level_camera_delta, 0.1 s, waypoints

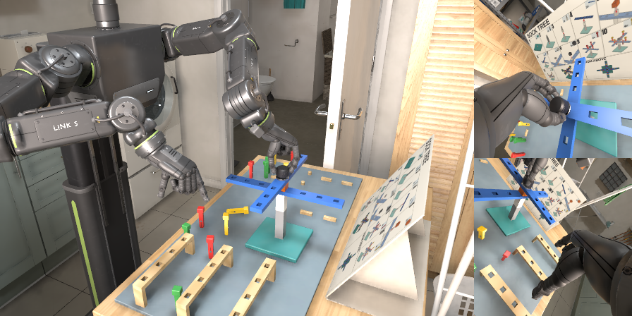R -119 405 680, 0 100 0, 98 0 -20, 60, tips 13 -10 103, 13 89 104, 5 36 62, -9 34 56, -18 33 50. L 105 411 813, 0 100 0, -96 0 -28, 28, tips 13 -17 105, 20 -58 106, 5 -57 105, -8 -34 56, -18 -33 50. Base. Camera 1476, -1 43 91, 100 2 0

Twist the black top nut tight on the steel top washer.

R500500500500500500500t500500500i500500500m500500499l500500500 L500501500500526500483t501485497i499508498m500503498r500500497l500500499 B500500500
